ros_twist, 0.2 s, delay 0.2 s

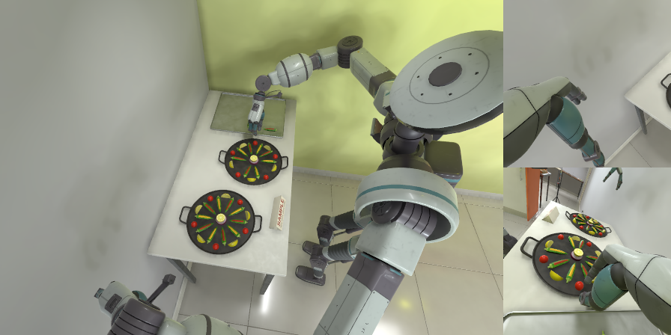R 625 -276 939, -11 4 -99, 13 99 2, 11, tips 21 36 154, 23 80 155, 9 54 92. L 639 658 1150, 0 0 -100, -100 0 0, 119, tips 21 13 152, 30 -130 154, 6 -130 154. Base. Camera 333 611 1925, 19 -54 -82, -93 -38 3

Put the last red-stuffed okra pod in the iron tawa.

right_twist: {linear: {x: -0.073, y: -0.187, z: -0.011}, angular: {x: -0.03, y: 0.02, z: 0.45}}
right_gripper: {position: 0.011}
right_thumb: {thumb_x: 0.000, thumb_y: 0.000, thumb_z: 0.000}
right_index: {index_x: 0.000, index_y: 0.000, index_z: 0.000}
right_middle: {middle_x: 0.000, middle_y: 0.000, middle_z: 0.000}
left_twist: {linear: {x: 0.000, y: 0.000, z: 0.000}, angular: {x: 0.00, y: 0.00, z: 0.00}}
left_gripper: {position: 0.119}
left_thumb: {thumb_x: 0.000, thumb_y: 0.000, thumb_z: 0.000}
left_index: {index_x: 0.000, index_y: 0.000, index_z: 0.000}
left_middle: {middle_x: 0.000, middle_y: 0.000, middle_z: 0.000}
cmd_vel: {linear: {x: 0.000, y: 0.000}, angular: {z: 0.00}}
